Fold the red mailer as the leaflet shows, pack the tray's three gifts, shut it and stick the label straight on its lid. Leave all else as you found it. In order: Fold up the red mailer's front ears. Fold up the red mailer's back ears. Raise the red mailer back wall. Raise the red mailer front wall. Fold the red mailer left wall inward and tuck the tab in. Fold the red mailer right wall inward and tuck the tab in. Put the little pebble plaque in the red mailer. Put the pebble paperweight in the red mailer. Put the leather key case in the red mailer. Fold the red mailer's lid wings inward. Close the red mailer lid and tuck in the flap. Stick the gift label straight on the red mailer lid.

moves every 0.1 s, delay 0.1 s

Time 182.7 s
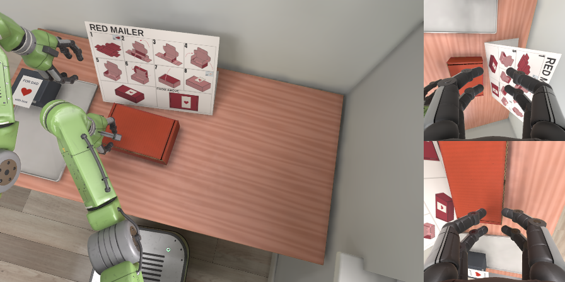C573 R421709318500599517477516404026t519479647i518521646m482521647r482479647e450668239 L404675359520596521523475594039t519528646i518473646m482472647r482528647e379654281

R485493509523495499500 L500494503
R480493512530493499500
R477494513534492499500
R476495515535491499500 L501499498
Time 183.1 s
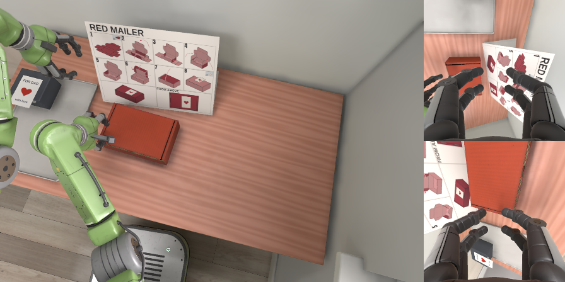C573 R415706323499589546485545412026t519479647i518521646m482521647r482479647e451676230 L404673361520596521523474594039t519528646i518473646m482472647r482528647e379652282

R476495516535491499500
R477495516535491500500
R477495516535491500500
R477496515535491499500
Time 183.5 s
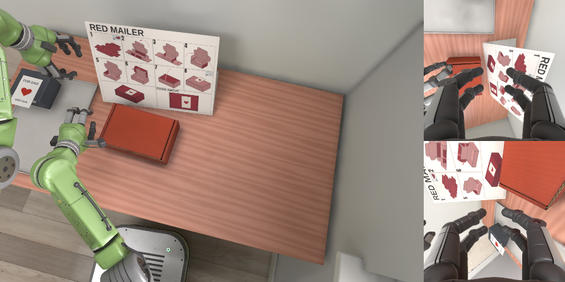C573 R404703332491555583495583444026t519479647i518521646m482521646r482479647e454686219 L404673361520596521523474594039t519528646i518473646m482472647r482528647e379652282

R477497514533490500500
R477500513530488500500
R479504508521484500500
R482509502511480501500
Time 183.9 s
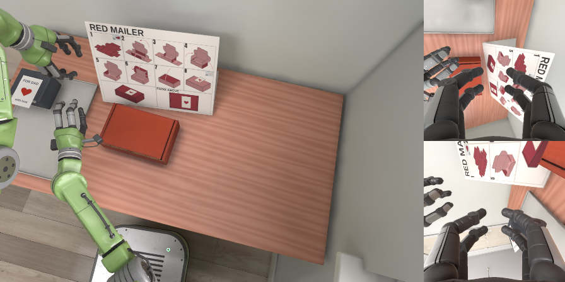C573 R394700339479511597499599488026t519479647i518521646m482521646r482479647e455692217 L404673361520596521523474594039t519528646i518473646m482472647r482528647e379652282

R486511500506479501500
R487512499503479500500
R488512499501479500500
R488512499501479500500
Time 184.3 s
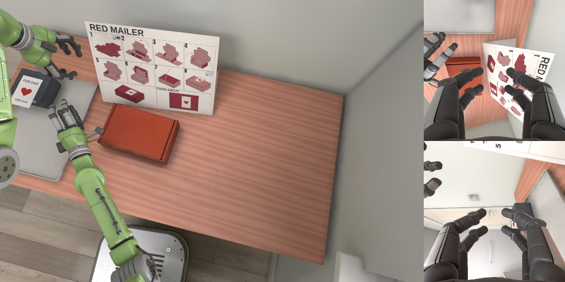C573 R386705339451501587500600499026t519479647i518521646m482521646r482479647e456695219 L404673361520596521523474594039t519528646i518473646m482472647r482528647e379652282

R490510499501481500500
R493508499500485500500
R496504499500491500500
R498501499500496500500
